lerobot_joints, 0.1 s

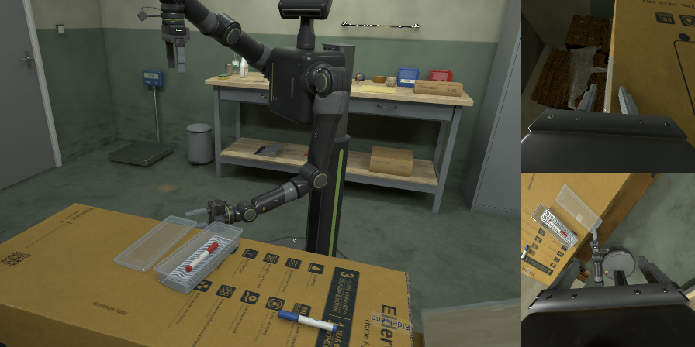R joints 119 -10 7 28 -115 36, 593 107 1242, 0 0 -100, 0 -100 0, 110. L joints 3 -3 72 -9 16 -84, 603 198 745, 100 -6 1, 1 0 -100, 41. Torso joints 688. Camera 891 1292 1388, -42 -82 -39, -90 44 2
{"right_j1.pos": 119.1, "right_j2.pos": -10.1, "right_j3.pos": 7.1, "right_j4.pos": 27.6, "right_j5.pos": -115.3, "right_j6.pos": 36.0, "right_grip.pos": 100, "left_j1.pos": 2.9, "left_j2.pos": -2.7, "left_j3.pos": 72.2, "left_j4.pos": -9.1, "left_j5.pos": 15.7, "left_j6.pos": -83.8, "left_grip.pos": 37, "t1.pos": 687.8}

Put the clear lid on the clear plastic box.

{"right_j1.pos": 119.1, "right_j2.pos": -10.1, "right_j3.pos": 7.1, "right_j4.pos": 27.6, "right_j5.pos": -115.3, "right_j6.pos": 36.0, "right_grip.pos": 100, "left_j1.pos": 3.3, "left_j2.pos": -2.6, "left_j3.pos": 71.8, "left_j4.pos": -8.6, "left_j5.pos": 15.7, "left_j6.pos": -84.2, "left_grip.pos": 37, "t1.pos": 687.8}
